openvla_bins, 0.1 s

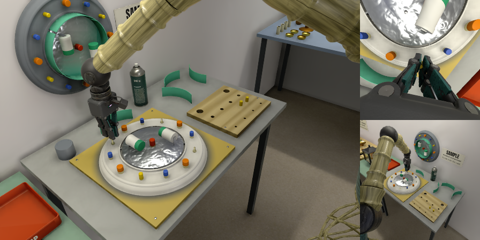R -242 42 995, 4 81 59, -51 52 -68, 6. Base. Camera 691, -3 -81 -59

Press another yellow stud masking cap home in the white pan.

128 131 131 128 128 128 1 128 128 128
